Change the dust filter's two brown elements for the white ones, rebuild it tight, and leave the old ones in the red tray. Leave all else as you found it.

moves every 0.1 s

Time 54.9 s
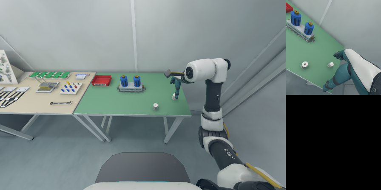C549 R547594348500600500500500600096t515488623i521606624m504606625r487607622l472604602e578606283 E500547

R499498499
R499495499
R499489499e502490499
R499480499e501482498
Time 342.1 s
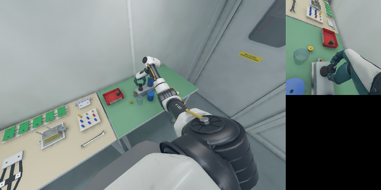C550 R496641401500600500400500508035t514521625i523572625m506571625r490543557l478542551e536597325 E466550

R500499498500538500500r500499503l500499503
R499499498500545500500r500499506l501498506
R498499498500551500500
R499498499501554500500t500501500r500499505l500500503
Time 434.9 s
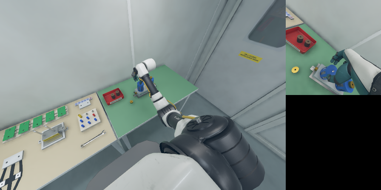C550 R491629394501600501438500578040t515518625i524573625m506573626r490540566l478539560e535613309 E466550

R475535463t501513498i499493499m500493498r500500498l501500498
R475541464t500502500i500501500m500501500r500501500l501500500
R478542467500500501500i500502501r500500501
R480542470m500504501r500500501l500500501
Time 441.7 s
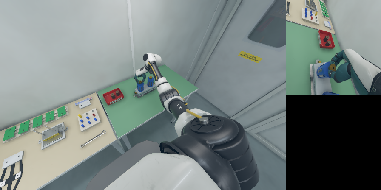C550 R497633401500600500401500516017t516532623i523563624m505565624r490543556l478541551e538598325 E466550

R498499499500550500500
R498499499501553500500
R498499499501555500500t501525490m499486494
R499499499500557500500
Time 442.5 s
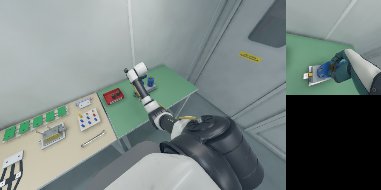C550 R496633402499600500515500599017t516532623i523563624m505565624r490543556l478541551e521613308 E466550

R501499499500557499500
R501499499500556499500
R501499498500553499500
R501499498500545499500
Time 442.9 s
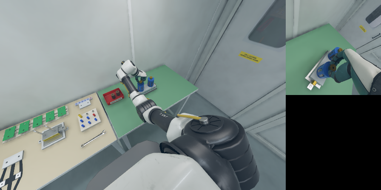C550 R496633402499600500581500558017t516532623i523563624m505565624r490543556l478541551e506601314 E466550

R501499498500538499500
R501499497499533500500t500525490i498490497m500486494
R501499497499523501500t500512497i499496499m500493498
R501499496500509501500t500499500i500501500m500501500
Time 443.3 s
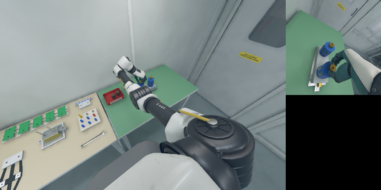C550 R496633402500600500599500515018t516531624i523563624m505565624r490543556l478541551e500586322 E466550

R500499496500491500500t500498500i500503500m500503500
R500499496499475500500t500497500i500505500m500505500
R500499497499466500500t499497500
R500499498500459501500m500501500
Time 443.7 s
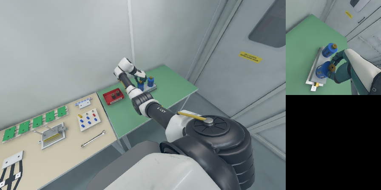C550 R497633401501600499591500541027t516527624i523568624m505570625r490543556l478541551e503596317 E466550

R499499499500451501500t499499499i500499500m500499500
R499499499500445501500t499498500i500500501r500498504l500500502
R500498498501443500500l500500503
R500498498501444500500t500498500i500501500m501501500r500499504l500499503
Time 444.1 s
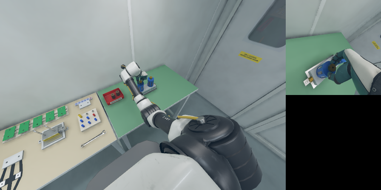C550 R496633402500600499539501592028t515525624i523568625m505569625r490541559l478541553e515610308 E466550

R500498498501443501500t500498501i500502500r500500504l500500503
R499497499500443501500l501498503
R499497499500443501500l501498503
R499498499500443501500m500500501r500500502l501499503
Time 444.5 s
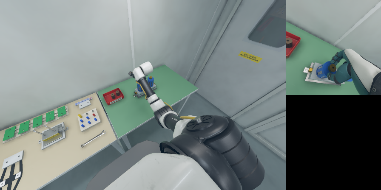C550 R496633402501600500459501591032t515523625i523570625m506570625r490541563l479539557e533612310 E466550

R500498498499444501500r500500502
R500497499499446501500l500500502
R500497499499448502500r500499501
R500497499499451502500t500506500i500495500m500494500r500499502
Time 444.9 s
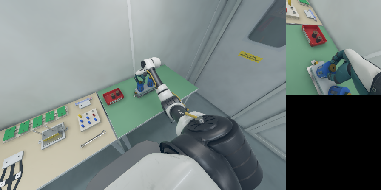C550 R496634401502600500407501536032t515523625i523570625m506570626r490541565l479539559e540602321 E466550

R499496499499460501500
R499496499500467501500t500506500i500495500m500494500
R500497498500471501500t500503499i500499500m500498499
R500497497500475501500t501521492i499491497m499491495r500500498l500500498
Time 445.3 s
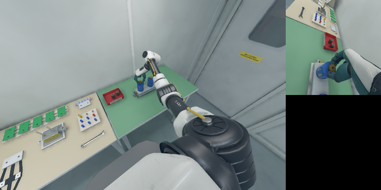C550 R496634402500600500401500485022t516528625i524565625m506565626r490540566l479539560e532589330 E466550

R500497497500486500500t503535484i498484494m499483492r500500497l501500497
R499497498500500499500t503537483i498484494m499483492r500500497
R499496498501516499500i498484494m500482492r500500497l501501497
R499497498501526500500t502533484i498485494m500483492r500500497
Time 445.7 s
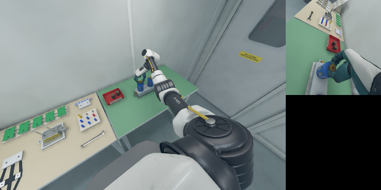C550 R497634401501600500402501482017t517531624i524563624m506564625r490540563l479539556e531588331 E466550

R499497498501531501500t502533485i497486495r500500497l500500498
R499497498500535500500t501525490i498490497m499488495r500500497l500500498
R498497498500543500500t500517494i498495498m499492497l500500498
R498497498500550500500t500512496i499497499m499494498r500501497l500501498
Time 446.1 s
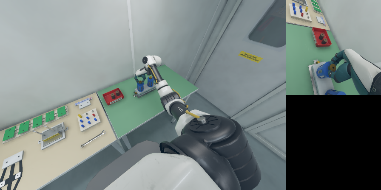C550 R496634401501600500406501533018t516530624i524563625m507565625r490540559l479540553e540602321 E466550

R498497498501553500500t500513496i499496499m499493497l500501498
R498497498501554500500t501516495i499494498m499491496r500501498
R499497499500556500500t502525490i499490496m499486494r499501499l500501499
R499497499500557500500t504530488i498487496m500484493
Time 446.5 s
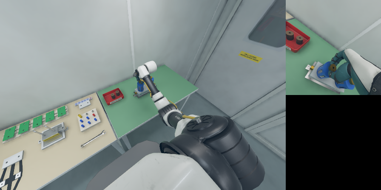C550 R496634401499600499456500590018t515531624i523563624m506565625r490541557l478541551e535612310 E466550

R499497499500557499500t504532486i498486495m500483492r500501499
R500497499500557498500t504533485m500482492r500501499
R500497499500556498500t504531486i498487495m499483492
R500497499500556499500t504529488i498488496m499484493r500501499
